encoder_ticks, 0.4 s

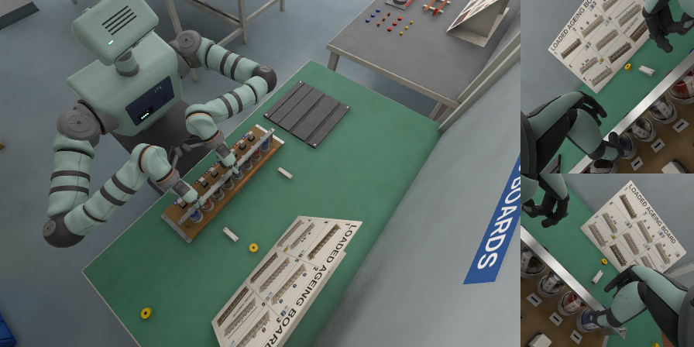R joints 78 63 -43 130 97 -121 116, 513 -157 111, 1 0 -100, 100 -1 1, 26, tips 13 13 105, 13 66 105, 5 37 62. L joints 97 37 -62 114 98 -129 136, 515 -4 105, 0 0 -100, -100 -1 0, 19, tips 14 -18 90, 14 -61 91, 5 -37 62. Torso joints 120. Base. Camera 864 -225 832, -32 34 -89, 77 64 -3
2933,2765,1562,3530,3153,668,3373,26,13,13,105,13,66,105,5,37,62,3156,2464,1345,3347,3166,578,3600,19,14,-18,90,14,-61,91,5,-37,62,120,0,0,2048

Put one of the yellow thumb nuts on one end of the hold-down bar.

2989,2778,1558,3513,3220,651,3387,26,13,13,105,13,66,106,5,37,62,3199,2473,1366,3335,3231,555,3606,19,14,-17,90,14,-61,92,5,-37,62,120,0,0,2048
